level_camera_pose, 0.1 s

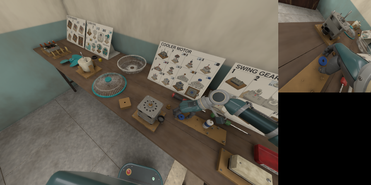R 256 538 267, -1 100 0, -98 -1 19, 50, tips 15 14 125, 24 79 126, 6 80 126, -10 40 66, -21 40 59. Base. Camera 561, 0 76 65, 100 0 0
R564634317499600500402499519050t500500500i500500500m500500500r500500500l500500500 B500500500

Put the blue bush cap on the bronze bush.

R564635317499600500402499519040t500505500i500494500m500495500
